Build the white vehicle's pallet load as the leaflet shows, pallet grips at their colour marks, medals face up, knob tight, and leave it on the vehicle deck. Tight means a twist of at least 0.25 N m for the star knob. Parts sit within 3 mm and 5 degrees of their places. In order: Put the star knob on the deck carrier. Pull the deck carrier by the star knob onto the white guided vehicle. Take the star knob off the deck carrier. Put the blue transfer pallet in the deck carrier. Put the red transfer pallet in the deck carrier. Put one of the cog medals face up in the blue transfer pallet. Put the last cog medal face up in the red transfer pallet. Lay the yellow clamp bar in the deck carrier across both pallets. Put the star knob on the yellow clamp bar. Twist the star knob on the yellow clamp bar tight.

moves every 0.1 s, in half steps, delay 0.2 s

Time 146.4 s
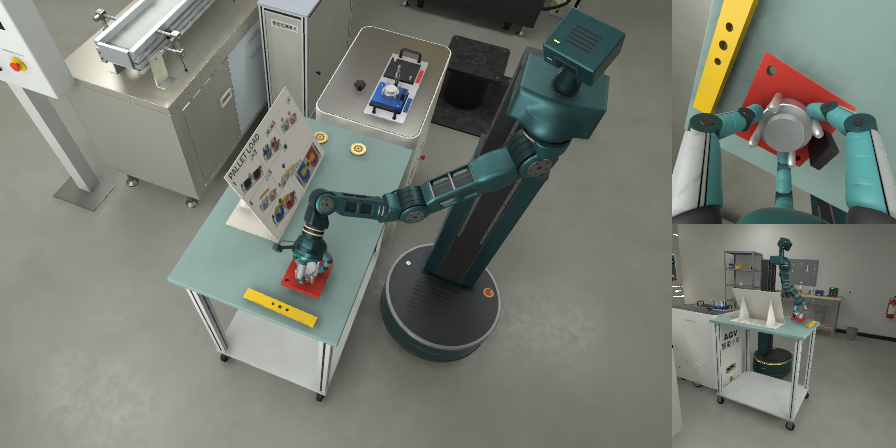C556 R489803404492599488534514593059t500464652i533519652m465520652e563763437

R518414555502516524500
R518408560501516517500
R518408560501516510500
R516412556500514507500
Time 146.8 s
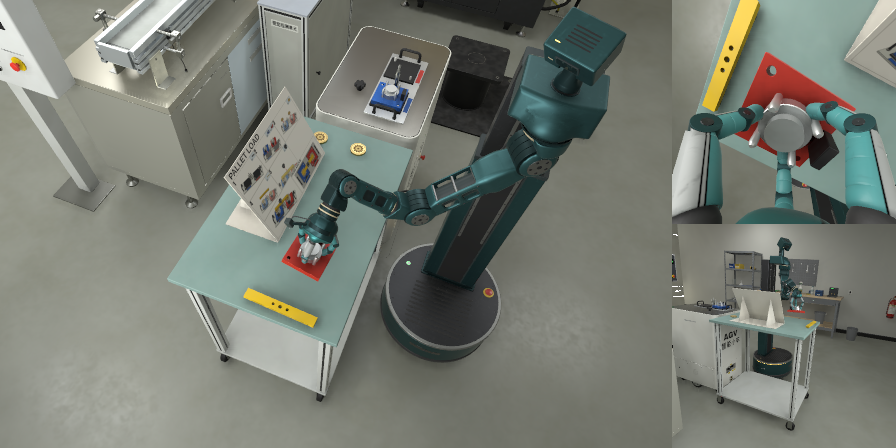C556 R491789411475596490539520590059t500465652i533519652m465520652e569771440

R514420550501512505500
R510436541501510505500
R509454528501508503500
R506472513i468483485m532482486
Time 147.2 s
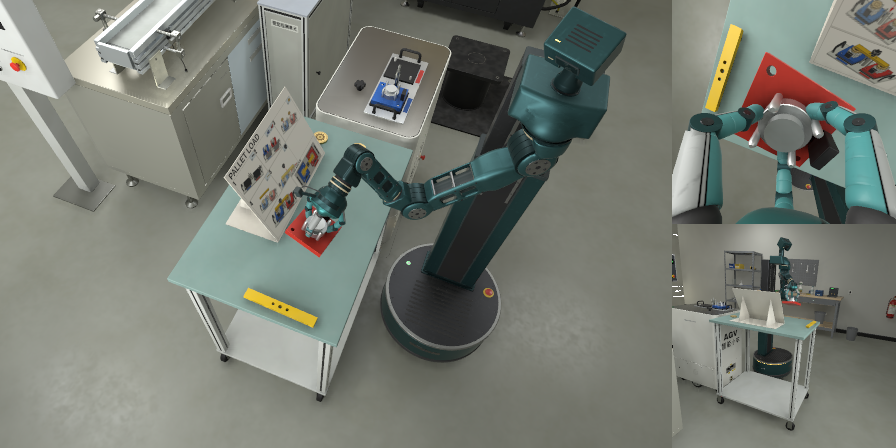C556 R494771424467594493547522585059t500465652i533519652m465520652e567769445

hold
hold
Ri468483485m532482486
R502492501i468483485m532482486
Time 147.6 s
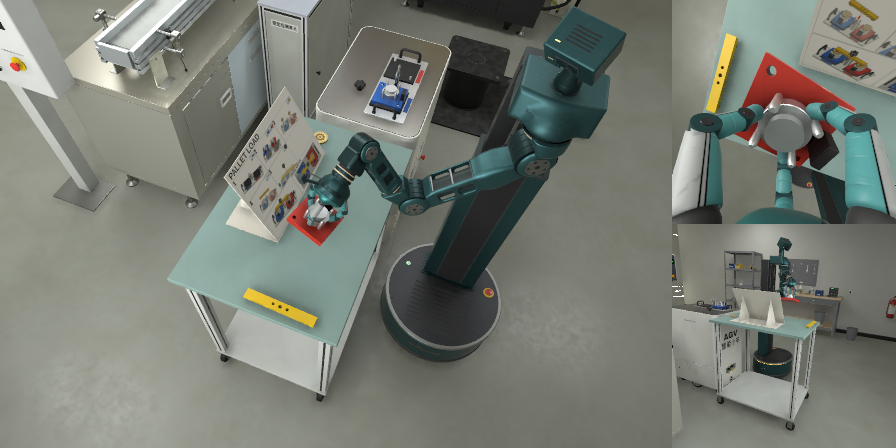C556 R495766428466594495550523584059t500465652i533519652m465520652e565767446

Ri468483485m532483486
R503492502i468483485m532483486 B497500496
Ri468483485m532483486 B487500487
Ri468483485m532483486 B474501473
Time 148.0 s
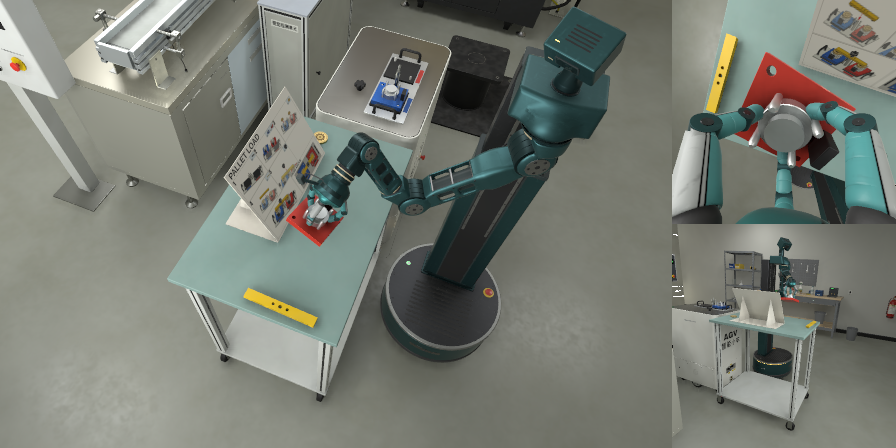C556 R495766428466594495550523584059t500465652i533519652m465520652e565767446

R506490510499500502500i468483485m532483486 B460501460
R506488517i468484485m532483486 B449502449
Ri468484485m532483486 B440503441
R507492509i468484485m532483486 B435504435
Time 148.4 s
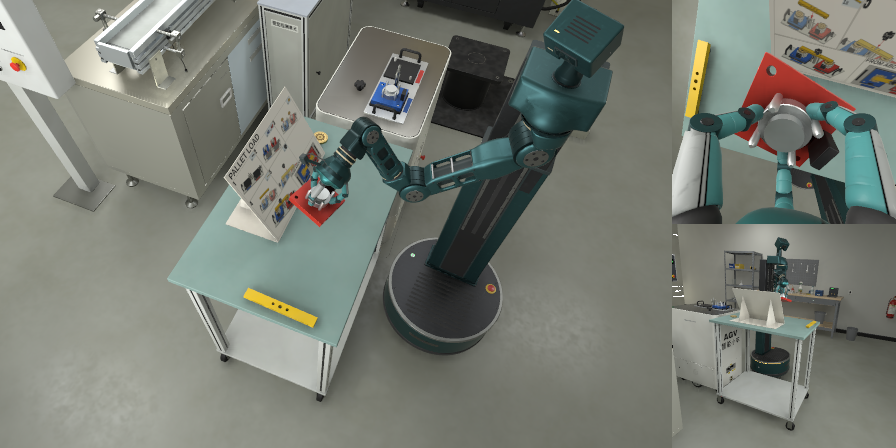C556 R497766450466594498556522579059t500465652i533519652m465520652e568767460

R506492501i468484485m532483486 B434504435
Ri468484485m532483486 B437504439
Ri468484485m533483486 B444503445
Ri468484485m533483486 B453502454
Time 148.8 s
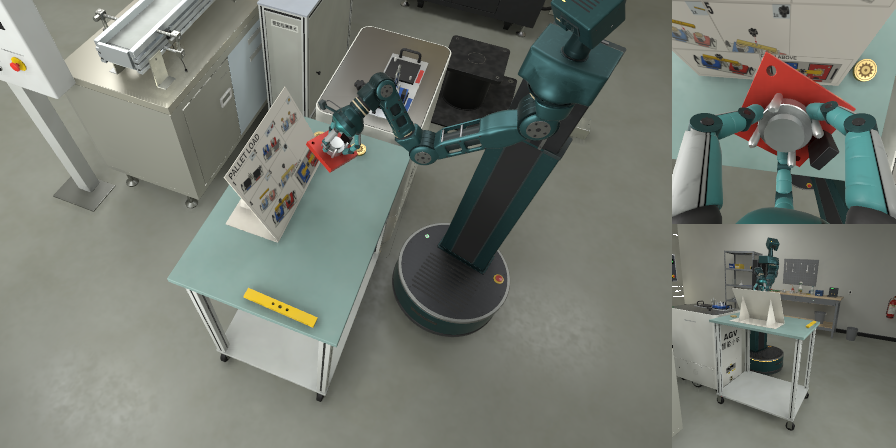C556 R509766501466594504570523568059t500465652i533519652m465520652e580767496

Ri467484485m533483486 B465501466
R500494488i467484485m533483486 B479501479
Ri467484485m533483486 B492500489
Ri467484485m533483486 B499500484
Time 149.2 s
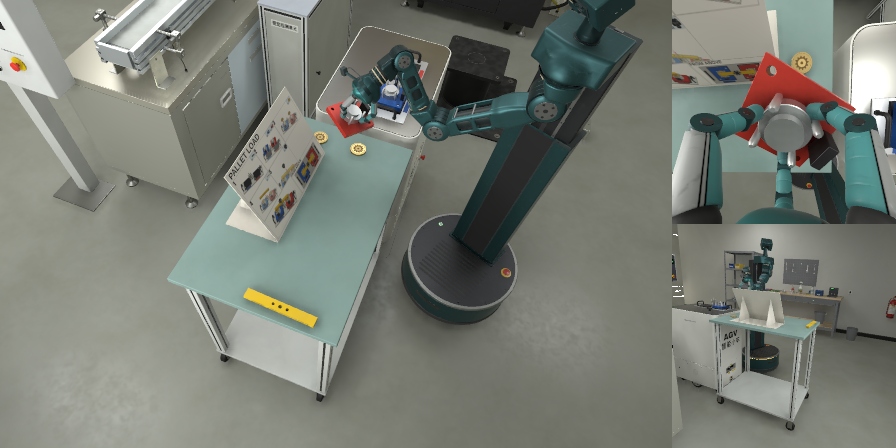C556 R522766534466594508578523559059t500465652i533519652m465520652e593767522

Ri467484485m533483486 B501500467
Ri467484485m533483486 B501500450
R507492509i467484485m533483486 B500500446
Ri467484485m533483486 B500500456
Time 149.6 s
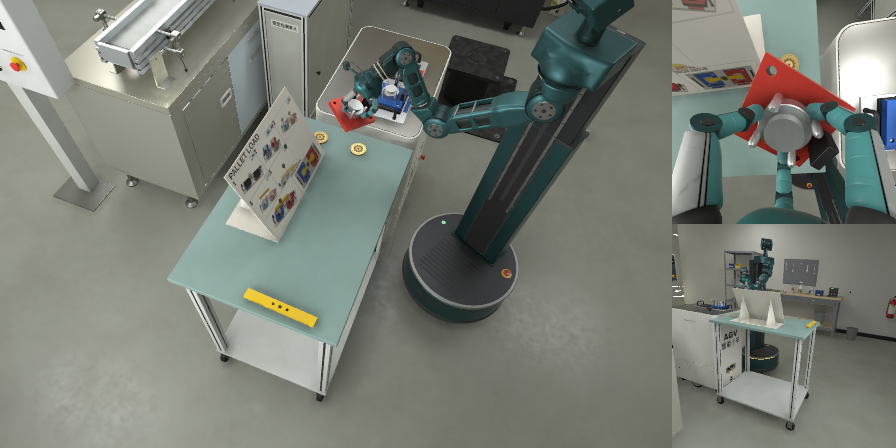C556 R523766542467594511581523554059t500465652i533519652m465520652e595767527

Ri467484485m533483486 B500500475
Ri467484485m533483486 B501500489
R500492488i467484485m533483486 B503500488
Ri467485485m533483486 B505500475
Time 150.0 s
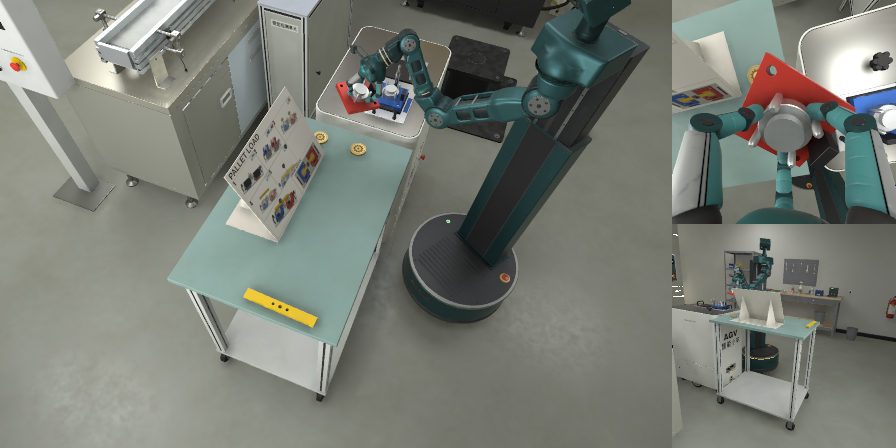C556 R528766559468594513587523545059t500465652i533519652m465520652e597767537

R503494502i467485485m533483486 B508500460
Ri467485485m533483486 B510500448
R504494505i467485485m533483486 B512500438
Ri467485485m533483486 B513500430
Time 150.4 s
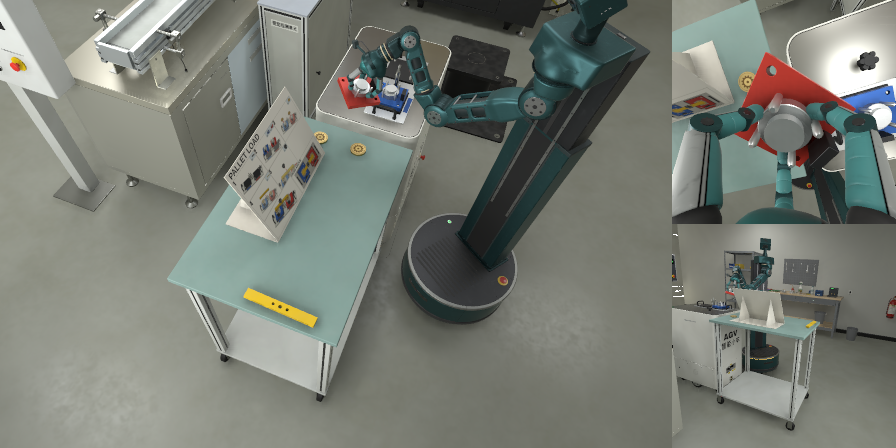C556 R530766568469594516590523538059t500465652i533519652m465520652e597767540

Ri467485485m533483486 B515499423
Ri467485485m533483486 B516499419
R504492500i467485485m533483486 B516499416
Ri467485485m533483486 B515499418
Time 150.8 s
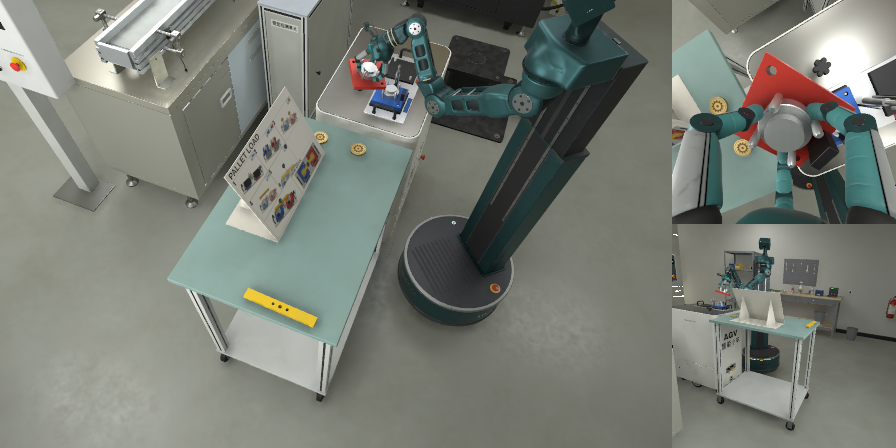C556 R537766589473594521595523522059t500465652i533519652m465520652e599767551

Ri467485485m533483486 B515499419
Ri467485485m533484486 B515499424
Ri467485485m533484486 B514499431
Ri467485485m533484486 B512499440
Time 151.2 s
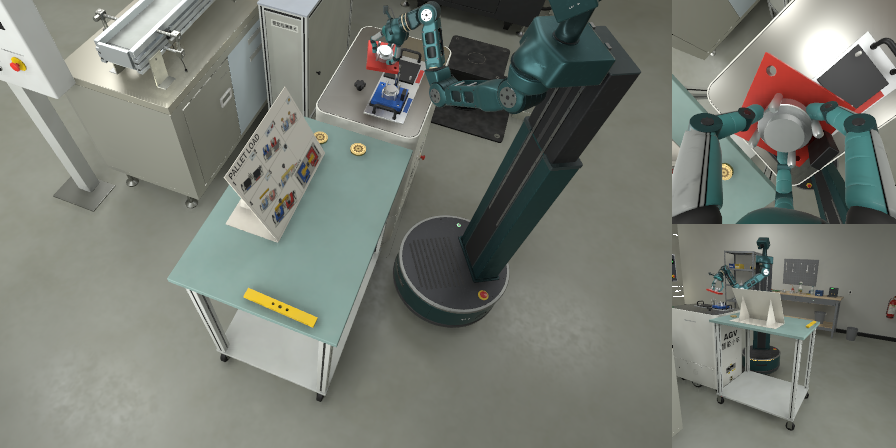C556 R556766618479594527597523497059t500465652i533519652m465520652e605767564

R500492496i467485485m533484486 B509500451
R500492496i467485485m533484486 B507500463
Ri467485485m533484486 B505500476
Ri467485485m533484486 B502500489
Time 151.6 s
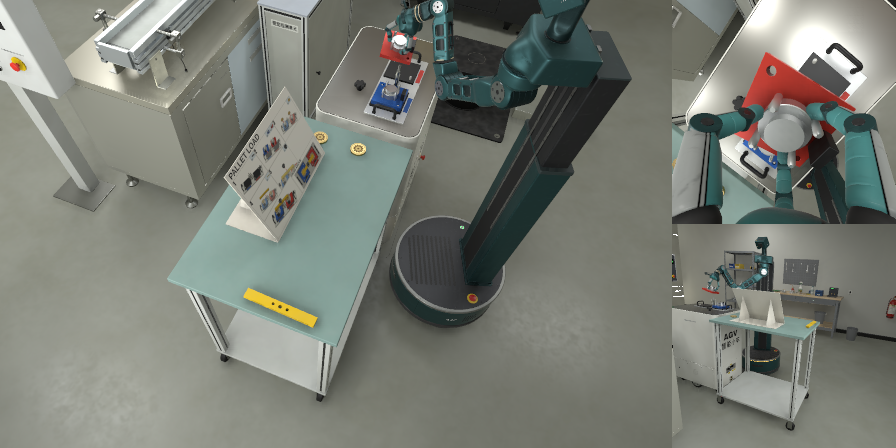C556 R570766633484594530596523481059t500465652i533519652m465520652e610767572

R499492495i466485485m533484486
Ri466486485m533484486
Ri466486485m533484486
Ri466486485m533484486
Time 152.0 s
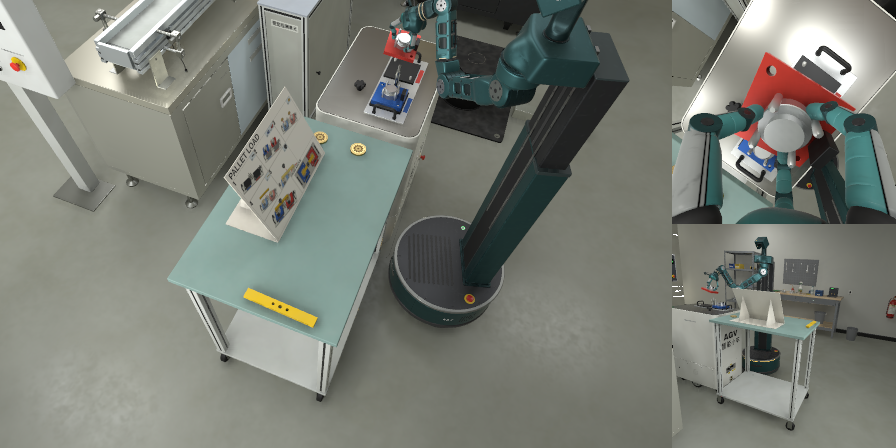C556 R573766635485594531595523478059t500465652i533519652m465520652e612767574

Ri466486485m533484486
Ri466486485m533484486
Ri466486485m533484486
Ri466486485m533484486
Rt500523492i466486485m533484486
Ri466486485m533484486
R506496506i466486485m534484486
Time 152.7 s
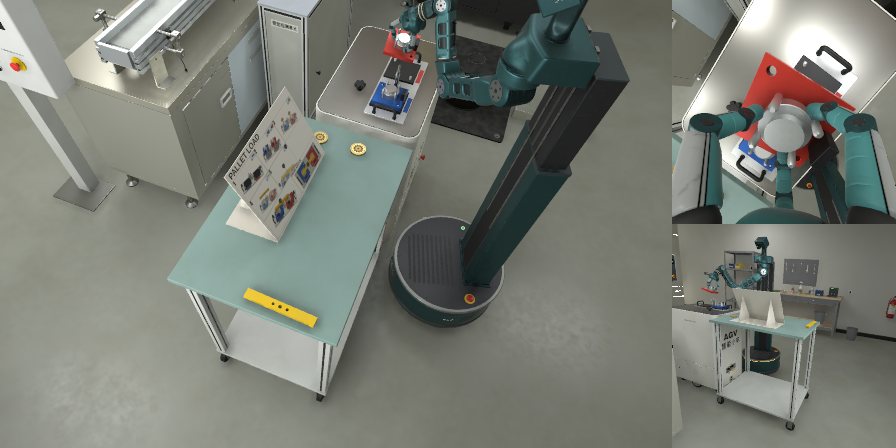C556 R573766635484594531595523478059t500465652i533519652m465520652e612767574

R513506524498502499500i466486485m534484486
R524518549496504500500i466486484m534484485
R531530572496506500500i466486484m534484485
R536544580494508499500i466486484m534484485
R535562574488508497500i466486484m534484485
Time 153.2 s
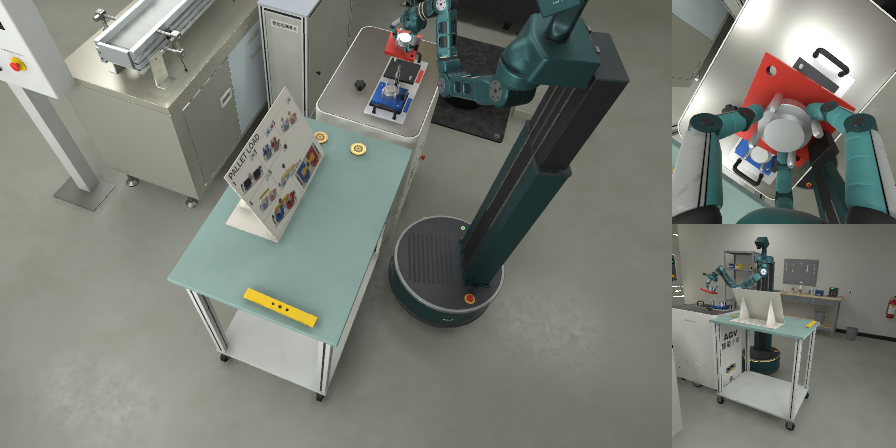C556 R575769640485594529595522477059t500464652i533519652m465520652e614766575

R525574552482508499500i466486484m534484485
R511578516475506499500i466486484m534484485
R502572489473504498500i466486484m534484485
R495558481478502498500i466486484m534484485
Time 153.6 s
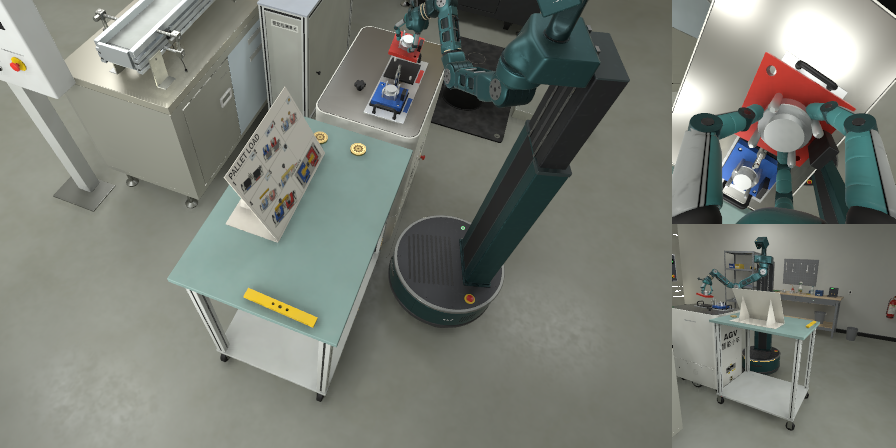C556 R581782655488597521593518470059t500464652i533519652m465520652e618761580

R496540484487500499500i466486484m534484485
R496522491493500500500i466486484m534484485
R500508496i466486484m534484485
Ri466486484m534484485
